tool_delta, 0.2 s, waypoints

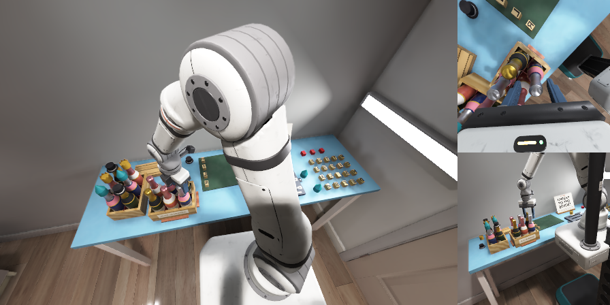R -192 580 335, 0 100 0, 81 0 -58, 53. Base. Head -8 49. Camera 765, 0 75 66, 100 0 0

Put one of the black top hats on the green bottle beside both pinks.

R522486448500500495489 B500500500
